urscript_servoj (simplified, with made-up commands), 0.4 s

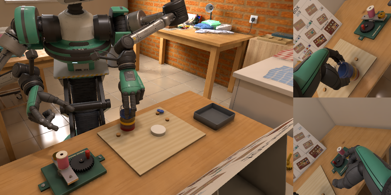R joints 43 40 -34 120 24 -58 113, 607 -77 113, 43 80 -42, 83 -53 -16, 47, tips 15 5 124, 15 89 125, 6 44 74, -10 40 66, -22 39 60. L joints 132 45 -120 114 68 -61 77, 559 129 82, -1 0 -100, -100 -1 1, 46, tips 15 -17 124, 23 -77 125, 6 -78 124, -10 -43 56, -22 -42 51. Torso joints 160. Base. Camera 1195 -15 478, -84 28 -47, 30 95 4
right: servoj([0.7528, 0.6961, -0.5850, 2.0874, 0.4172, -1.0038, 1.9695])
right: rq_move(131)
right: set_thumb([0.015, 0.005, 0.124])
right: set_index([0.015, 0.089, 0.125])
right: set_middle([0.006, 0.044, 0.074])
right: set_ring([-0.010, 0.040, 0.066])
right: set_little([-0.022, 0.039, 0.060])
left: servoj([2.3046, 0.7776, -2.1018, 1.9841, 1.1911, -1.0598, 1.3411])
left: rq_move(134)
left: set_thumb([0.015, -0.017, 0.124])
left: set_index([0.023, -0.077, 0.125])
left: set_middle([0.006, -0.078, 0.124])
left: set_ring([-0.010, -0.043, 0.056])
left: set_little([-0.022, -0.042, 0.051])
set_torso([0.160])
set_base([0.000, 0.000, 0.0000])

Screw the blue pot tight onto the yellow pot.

right: servoj([0.7556, 0.6945, -0.5856, 2.0841, 0.4182, -1.0044, 1.9685])
right: set_middle([0.006, 0.043, 0.075])
right: set_ring([-0.010, 0.040, 0.067])
right: set_little([-0.020, 0.039, 0.060])
left: servoj([2.1516, 0.9251, -1.9788, 1.8204, 1.7574, -0.7644, -0.0115])
left: rq_move(173)
left: set_thumb([0.018, -0.053, 0.113])
left: set_index([0.022, -0.060, 0.122])
left: set_middle([0.006, -0.060, 0.119])
left: set_ring([-0.010, -0.042, 0.056])
left: set_little([-0.022, -0.042, 0.050])
set_base([0.000, 0.000, -0.0005])
